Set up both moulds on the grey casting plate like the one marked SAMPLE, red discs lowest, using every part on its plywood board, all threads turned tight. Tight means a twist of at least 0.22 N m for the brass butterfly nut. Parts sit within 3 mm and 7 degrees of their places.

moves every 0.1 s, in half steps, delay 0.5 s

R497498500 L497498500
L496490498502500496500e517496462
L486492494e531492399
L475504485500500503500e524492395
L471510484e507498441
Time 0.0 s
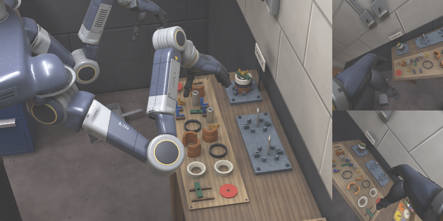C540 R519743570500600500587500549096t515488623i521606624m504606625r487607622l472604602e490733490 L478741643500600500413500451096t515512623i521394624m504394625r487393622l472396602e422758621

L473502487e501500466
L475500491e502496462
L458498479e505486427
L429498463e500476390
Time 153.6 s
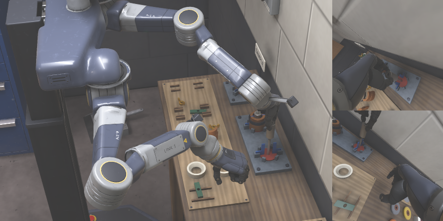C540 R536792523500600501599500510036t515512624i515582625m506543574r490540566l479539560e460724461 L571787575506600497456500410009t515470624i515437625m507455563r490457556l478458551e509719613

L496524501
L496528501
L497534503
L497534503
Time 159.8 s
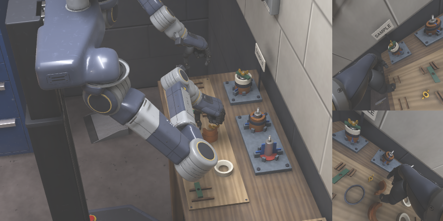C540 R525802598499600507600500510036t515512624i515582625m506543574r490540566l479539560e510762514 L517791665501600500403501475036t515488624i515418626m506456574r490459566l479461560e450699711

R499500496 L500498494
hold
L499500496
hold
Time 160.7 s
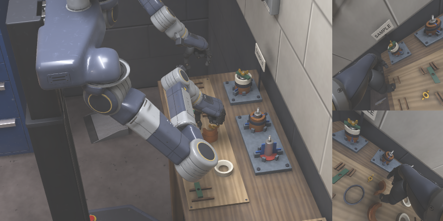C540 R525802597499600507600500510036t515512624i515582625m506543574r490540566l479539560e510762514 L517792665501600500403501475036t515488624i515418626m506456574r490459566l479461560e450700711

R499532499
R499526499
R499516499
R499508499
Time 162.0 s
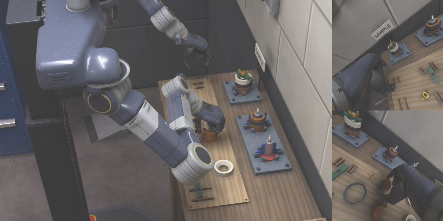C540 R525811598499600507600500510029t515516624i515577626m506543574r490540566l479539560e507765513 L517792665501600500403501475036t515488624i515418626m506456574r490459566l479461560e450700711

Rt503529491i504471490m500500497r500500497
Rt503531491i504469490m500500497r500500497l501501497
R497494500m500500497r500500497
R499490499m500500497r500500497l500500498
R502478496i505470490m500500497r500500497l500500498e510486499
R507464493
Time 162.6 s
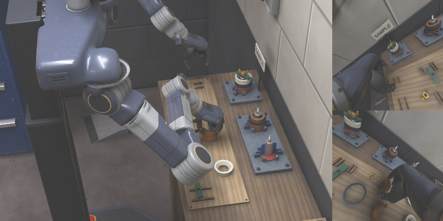C540 R526811598499600507600500510024t515519624i515573625m506544571r490540564l479539557e507765513 L517792665501600500403501475036t515488624i515418626m506456574r490459566l479461560e450700711

R516448488500498497500m500500497r500501497l500501498
R525434482499498499500
R533422477e520466486
R537418476m500501498r500501499l500501498e522460485
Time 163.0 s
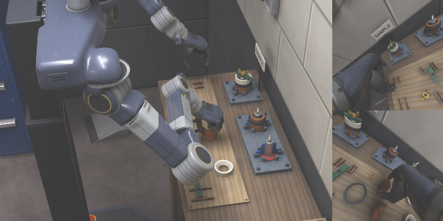C540 R525810598499600507600500510024t515519624i514572625m506544568r490540560l479540555e508764513 L517792665501600500403501475036t515488624i515418626m506456574r490459566l479461560e450700711

R542426474e517462481
R545442471499498499500e509466478
R555464465r499501499e499474467
R566482457497498500500e491480462
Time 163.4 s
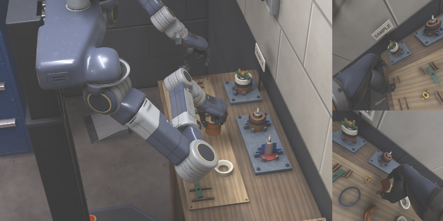C540 R530798595500600507599500511024t515519624i516572625m506544565r490541557l478541552e512758511 L517792665501600500403501475036t515488624i515418626m506456574r490459566l479461560e450700711

R576494450e487486460
R583496448499498499500e487486463
R582498450499498499500e488486470
R578498451499498499500e492486477 L499498499
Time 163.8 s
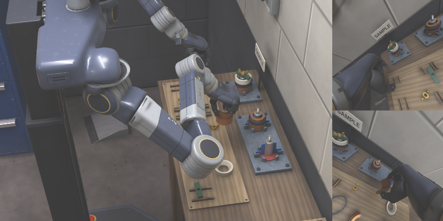C540 R540784589500600506599499512024t515519624i516572625m506545563r490542557l478542551e514751505 L517792665501600500403501475036t515488624i515418626m506456574r490459566l479461560e450700711

R565504458499498499500e493492484
R549512467e495498491
R530530480e492510497
R514550489e489522500
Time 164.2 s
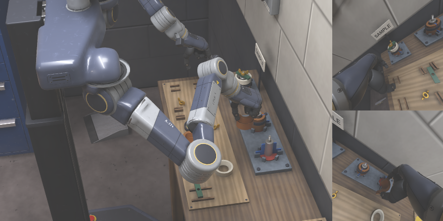C540 R557783579500600504599500513024t515519624i516572625m506545563r490542556l478542551e511748497 L518792665501600500403501475036t515488624i515418626m506456574r490459566l479461560e450700711

R504562496e486528502
R499562499e486528505
R496550498
R496534498
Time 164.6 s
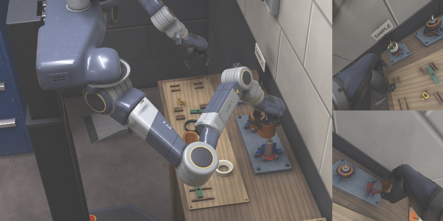C540 R571785571500600503599500514024t515519624i516572625m506545563r490542556l478542551e509748495 L518792664501600500403501475036t515488624i515418626m506456574r490459566l479461560e450700711

R497516500
hold
hold
hold
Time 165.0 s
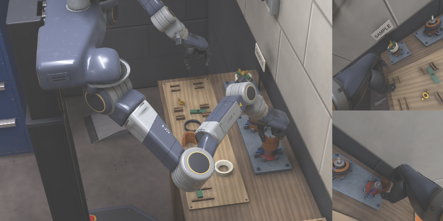C540 R572799570500600503599500514024t515519624i516572625m506545563r490542556l478542551e506754495 L518792664501600500403501475036t515488624i515418626m506456574r490459566l479461560e450700711

hold
R497498506497502500500 L493504460
R497498511497504500500t504531490r500501500 L487510419497500500500e565550496
R498500510 L483514392e597568486
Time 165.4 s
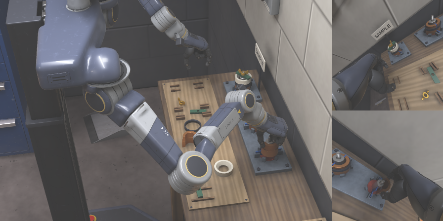C540 R572802570500600503599499514024t515519624i516572625m506545563r490542556l478542551e505755496 L518792665501600500403501475036t515488624i515418626m506456574r490459566l479461560e450700711

R498504504499502501500 L481514381497500500500e616584465
R496508501 L481516375497500500500e626588444
R497508500 L481516375496500498500e624586424
R497510500 L481516375e616590401
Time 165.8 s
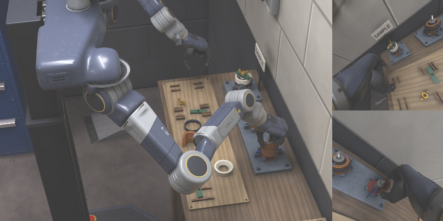C540 R571802571500600502599500513024t515519624i516572625m506545563r490542556l478542551e506755497 L517792659501600500403501475036t515488624i515418626m506456574r490459566l479461560e457705711

R496514501 L479518376497500500500e602582387
R497510500 L479518376497500500500e584576374
R497506500 L479518379496500498500e564566373
R497504500 L480516398e541550389
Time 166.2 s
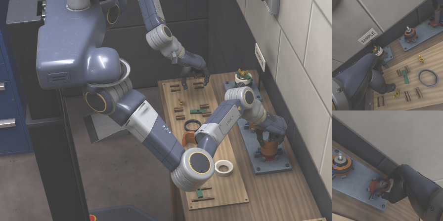C540 R572803572500600501599500512024t516520624i516573625m506545563r490543556l478542551e507755498 L513796633501600497403500475036t515488624i515418626m506456574r490459566l479461560e483724700

R497502500 L484512422e523534417
L490506457
L496502487
hold
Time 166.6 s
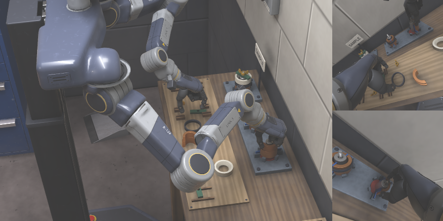C540 R572806572499600501599501512024t516520624i516573625m506545563r490543556l478542551e506757499 L510800606502600495403500475036t515488624i515418626m506456574r490459566l479461560e502741673

hold
hold
hold
hold
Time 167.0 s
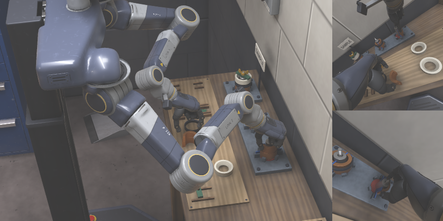C540 R571807572499600502599500512024t516520624i516573625m506545563r490543556l478542551e506757499 L507802592502600494403501475036t515488624i515418626m506456574r490459566l479461560e505745661

R497496503
hold
hold
hold
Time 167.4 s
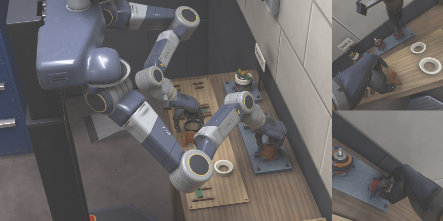C540 R572807572499600501599500512024t516520624i516573625m506545563r490543556l478542551e506757499 L508802592502600494403501475036t515488624i515418626m506456574r490459566l479461560e505745662

hold
hold
hold
hold
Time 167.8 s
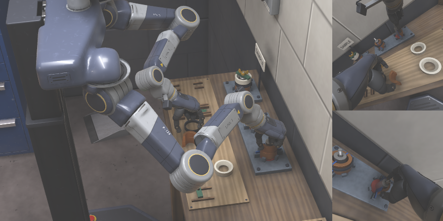C540 R571807572499600501599500512024t516520624i516573625m506545563r490543556l478542551e506757499 L508802592502600494403501475036t515488624i515418626m506456574r490459566l479461560e505745662

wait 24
Rt502530491
hold
hold
hold
hold
hold
hold
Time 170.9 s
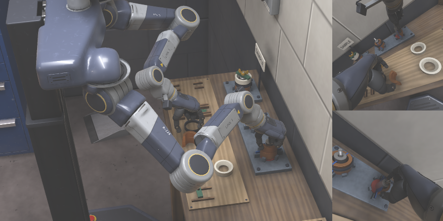C540 R571807572499600501599500512024t515520624i516573625m506545563r490543556l478542551e506757499 L508802592502600494403501475036t515488624i515418626m506456574r490459566l479461560e505745662

hold
hold
hold
hold
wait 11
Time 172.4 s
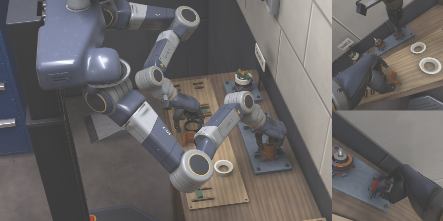C540 R571807572499600501599500512024t515520624i516573625m506545563r490543556l478542551e506757499 L508802592502600494403501475036t515488624i515418626m506456574r490459566l479461560e505745662

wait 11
Rt504530491
hold
hold
hold
hold
hold
hold
hold
hold
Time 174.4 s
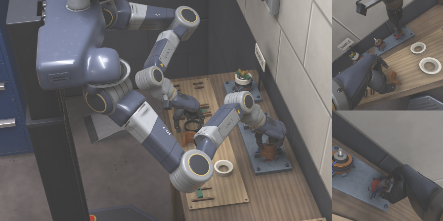C540 R571807572499600501599500512024t516520624i516573625m506545563r490543556l478542551e506757499 L508802592502600494403501475036t515488624i515418626m506456574r490459566l479461560e505745662

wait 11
Rt503529492i503471491
R497498500t501514497i501486497
Rt500499500i501500500
Rt500498500i501502500
Rt500498500i500503500
R499498501t500497500i500503500
Rt500493500i500506500m500499503r500499502l500499502
Rt500495500i500505500m500499507r500497504l500499503 L499500501
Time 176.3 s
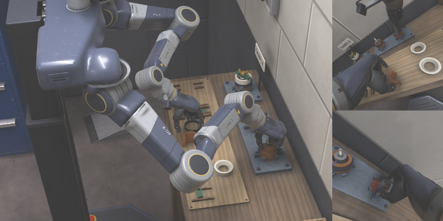C540 R571807572499600501599500512025t516519624i515573625m506545563r490543556l478542551e506757499 L508802592502600494403501475036t515488624i515418626m506456574r490459566l479461560e505745662

Rt500498500m500498507r500498506l501498506
Rm500500506r500499504l500499504
Rm500500505l500500502
R497478500r500500502l500500502
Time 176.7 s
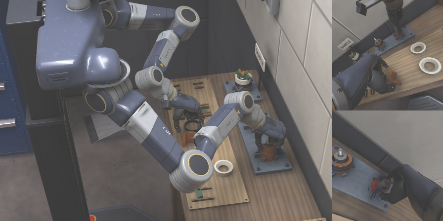C540 R571807572500600502599500512030t515516624i516577626m506545563r490543556l478542551e506757499 L507802592502600494403501475036t515488624i515418626m506456574r490459566l479461560e505745662

R497444500t500499500i500501500r500500502
R478428488500490500500t500492500i500508500r500500502e504468472
R447434470500472500500r500500502l501500502e475470441
R422454450499460499500r500500502e441482421
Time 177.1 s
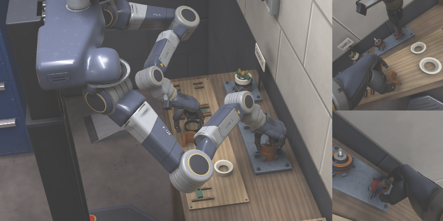C540 R572807572499600501599500512035t515512624i516581626m506543571r490540562l478540556e506757499 L508802592502600494403501475036t515488624i515418626m506456574r490459566l479461560e505745662

R405478438499452499500e413488411
R397496435499448501500l500499501e396484411
R398500436499446501500e389476421 L499498501
R398500436500446500500e383466432
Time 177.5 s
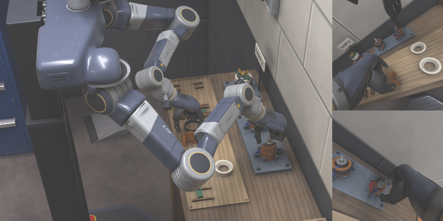C540 R568796570500600501598500518041t515508624i515586626m506543574r490540564l478540558e505751492 L508802593502600494403500475036t515488624i515418626m506456574r490459566l479461560e505745662

R398500436500446500500e381454442
R408498444500452500500
R428498456501462501500
R453500473501476501500
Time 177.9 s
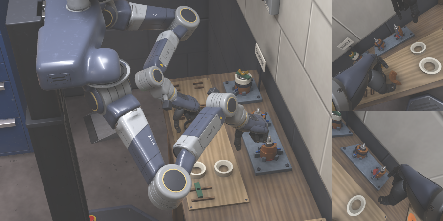C540 R549792557500600500586500551047t515504624i515589626m506543574r490540566l479539560e483748473 L507802592502600494403501475036t515488624i515418626m506456574r490459566l479461560e505745662

hold
R496500498499496501500
hold
hold
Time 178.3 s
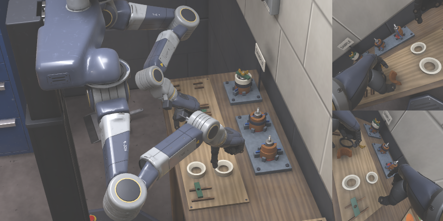C540 R529791544501600500562499578047t515504624i516589626m506543574r490540566l478539560e460739464 L507802592502600494403501475036t515488624i515418626m506456574r490459566l479461560e505745662

L496500501
L496510501
L496520504499498501500
L497528506
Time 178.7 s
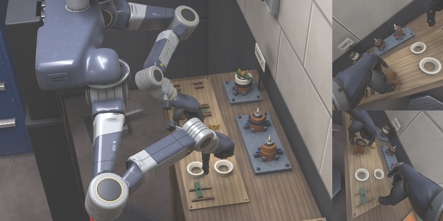C540 R525792541501600500555500583047t515504624i516589626m506543574r490540566l478539560e457738463 L508802592502600494403501475036t515488624i515418626m506456574r490459566l479461560e505745662

L498532504
L499528501e499504499
L497518500
L497508500
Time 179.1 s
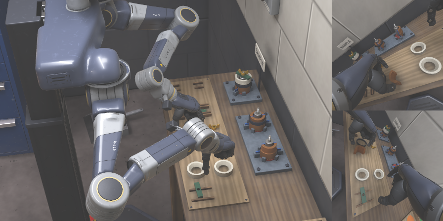C540 R525792541500600500555500583047t515504624i516589626m506543574r490540566l478539560e457738463 L507804592502600494403500475036t515488624i515418626m506456574r490459566l479461560e504746662

hold
R497498503
Lt500495500i500504500
Lt500487500i500512500
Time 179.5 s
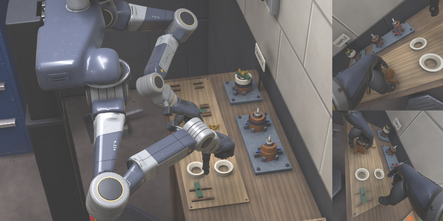C540 R525792541500600500555500583047t515504624i516589626m506543574r490540566l478539560e457738463 L507810593502600494404500474036t515488624i515418626m506456574r490459566l479461560e503748662

Li500512500
Lt500489500i500512500
Lt501496499i501507498
Lt502485496i502518495m500500498r500500498l500500498
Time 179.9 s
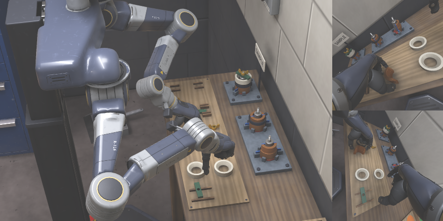C540 R525792541500600500555500583047t515504624i516589626m506543574r490540566l478539560e457738463 L507811593502600493403500474035t515488624i515419626m506456574r490459566l479461560e503748662

Lt503474492i504528491m500500497r500500497l501500497
Lt503470491i504529491m500500497
Lt503469491i504529491m500500497r500500497l501499497
L499494501m500500497r500500497
L499488501i503530490m500500497l500500498
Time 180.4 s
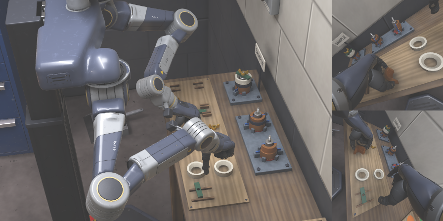C540 R525792541500600500555500583047t515504624i516589626m506543574r490540566l478539560e457738463 L507811593502600493403500474025t515481625i515426626m506456574r490459566l479461560e503748662

L503480500m500500497r500500497l500500498
L510474499
L524466496500502500500t502470491m500500497r500499497l500499498
L541462494500504500500
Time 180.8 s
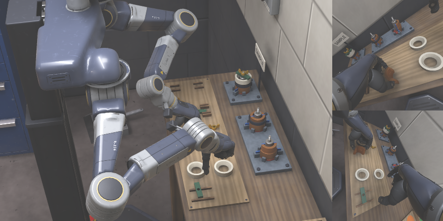C540 R525792541500600500555500583047t515504624i516589626m506543574r490540566l478539560e457738463 L507811593501600493403500474023t515480624i516427625m507456570r490459562l479460556e503748662

L561462492500504500500e511464506
L575466492501504499500m500499498r499499498l500499498e513462507
L587474492501504499500e508470506
L592484495500506500500e506472506
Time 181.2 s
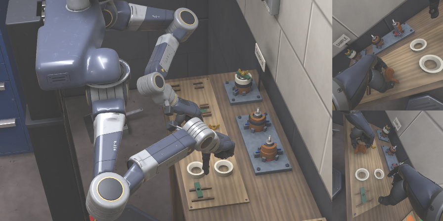C540 R525792541500600500555500583047t515504624i516589626m506543574r490540566l478539560e457738463 L509807592501600494403500474023t515480624i514427625m507456567r490459559l479460554e504746663

L593492497500506500500e506476503
L595496498501504499500e506486494
L595496498501504499500e507488487
L593496497501506499500e509486483
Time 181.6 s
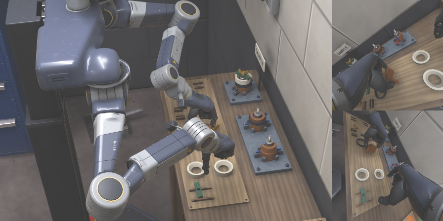C540 R525792541500600500555500583047t515504624i516589626m506543574r490540566l478539560e457739463 L524800590501600494403500477023t515480624i514427625m507456564r490458556l478459552e506739664

L591498494501506499500e511490476
L585502488501506499500e511496468
L567508478e511500456
L546512467
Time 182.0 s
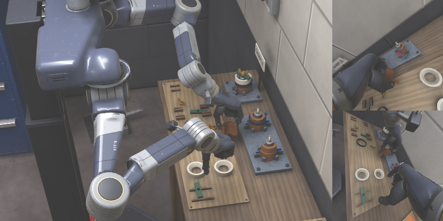C540 R525792541500600500555500583047t515504624i516589626m506543574r490540566l478539560e457738463 L545799589500600496402500480023t515480624i514427625m507455563r490458556l478459551e508735663

L525512465499502499500
L511510473
L502506487t501470491r500499500
L497500497
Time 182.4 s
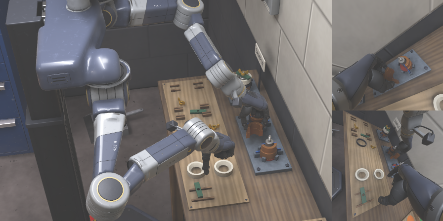C540 R525792541500600500555500583047t515504624i516589626m506543574r490540566l478539560e457738463 L565799587500600497401499485023t515480624i514427625m507455563r490458556l478459551e510734656

hold
L497496500501500499500
hold
hold
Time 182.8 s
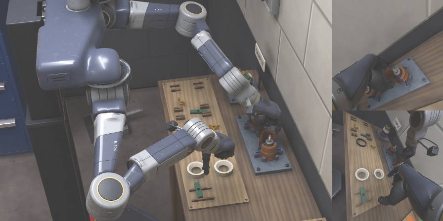C540 R525792541500600500555500583047t515504624i516589626m506543574r490540566l478539560e457738463 L570802581500600497401499486023t515480624i514427625m507455563r490458556l478459551e511735649

R482522522501500501500 L499500496497500503500
R466546546503500503500 L500502489494500503500
R456562564503500503500 L500502489
R453566569501500504500 L499502493499498501500
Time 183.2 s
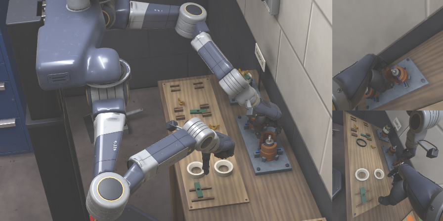C540 R525792541500600500555500583047t515504624i516589626m506543574r490540566l478539560e457738463 L570802580501600497401500486023t514480624i514427625m507455563r490457556l478459551e511735649

R457554563503500503500 L499504499
R466540549503500503500 L497508500
R478522526 L496508501
R491506508 L496508501
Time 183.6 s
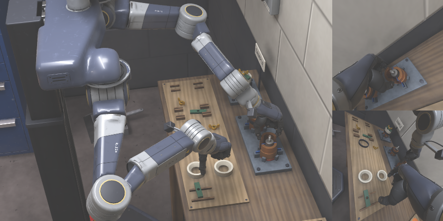C540 R520799547499600501555500583047t515504624i516589626m506543574r490540566l478539560e458745466 L570803578499600495401498486023t514480624i514427625m507455563r490457556l478459551e511736647

L499508501
R499498501 L499508501
L499504501
L497502503
